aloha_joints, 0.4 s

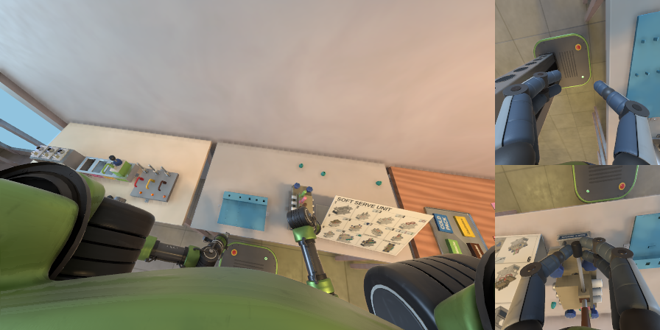R joints -17 -27 116 -38 -100 -74, 272 -231 154, 1 0 -100, 2 100 0, 9, tips 0 -14 145, 12 12 146, -12 12 146. L joints -91 -45 110 -45 -62 -83, 147 148 78, 0 0 -100, 97 -26 0, 48, tips 0 34 146, 12 -32 147, -12 -32 146. Torso joints 838. Base. Camera 95 12 1022, 50 8 -86, 16 -99 0
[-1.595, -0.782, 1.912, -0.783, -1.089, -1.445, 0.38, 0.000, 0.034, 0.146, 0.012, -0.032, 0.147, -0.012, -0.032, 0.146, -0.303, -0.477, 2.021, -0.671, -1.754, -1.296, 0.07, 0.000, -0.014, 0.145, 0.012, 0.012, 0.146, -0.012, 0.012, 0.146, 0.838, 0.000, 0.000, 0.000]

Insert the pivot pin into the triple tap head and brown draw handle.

[-1.589, -0.783, 1.911, -0.783, -1.085, -1.449, 0.39, 0.000, 0.034, 0.146, 0.012, -0.033, 0.146, -0.012, -0.032, 0.146, -0.288, -0.440, 1.999, -0.676, -1.753, -1.315, 0.00, 0.000, -0.002, 0.141, 0.012, 0.000, 0.142, -0.012, 0.003, 0.142, 0.838, 0.000, 0.000, 0.000]
